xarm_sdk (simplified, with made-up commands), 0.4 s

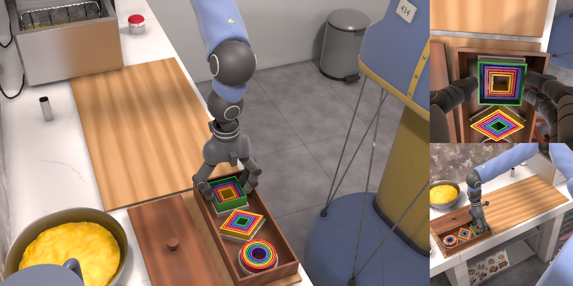R 717 31 66, -4 0 -100, -99 13 4, 70, tips 0 -47 177, 15 46 178, -15 46 178. Base. Camera 1139 753 958, -35 -66 -67, -88 47 0
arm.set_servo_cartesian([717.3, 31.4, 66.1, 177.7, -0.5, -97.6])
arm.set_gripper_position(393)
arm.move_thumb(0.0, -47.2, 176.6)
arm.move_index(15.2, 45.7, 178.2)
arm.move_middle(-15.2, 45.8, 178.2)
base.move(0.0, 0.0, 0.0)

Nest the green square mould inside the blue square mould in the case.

arm.set_servo_cartesian([717.4, 31.4, 57.8, 177.7, -0.4, -97.6])
arm.set_gripper_position(311)
arm.move_thumb(0.0, -43.2, 175.8)
arm.move_index(15.2, 42.2, 178.1)
arm.move_middle(-15.2, 43.8, 177.6)
